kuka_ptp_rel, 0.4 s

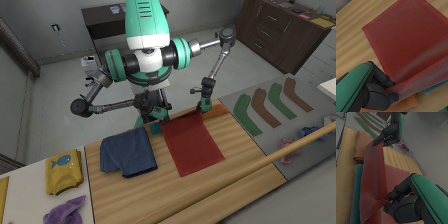R joints 56 55 -62 139 56 -56 18, 361 -11 915, 9 16 -98, 48 86 19, 0, tips 18 39 124, 23 56 127, 5 53 126, -12 47 121, -28 49 110. L joints -20 114 21 133 92 -59 58, 360 227 915, -43 -10 -90, -90 -1 44, 0, tips 14 -40 125, 21 -51 126, 3 -48 126, -12 -47 122, -28 -49 109. Torso joints 229. Base. Camera 894 -192 1738, -57 22 -80, 35 94 1

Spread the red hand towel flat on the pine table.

R: PTP_REL {A1 -1.14, A2 -0.27, A3 -0.77, A4 -6.29, A5 3.89, A6 6.99, A7 -9.03}
R: GRIP(0.0)
L: PTP_REL {A1 -7.52, A2 5.21, A3 3.14, A4 -5.97, A5 2.14, A6 4.50, A7 -1.80}
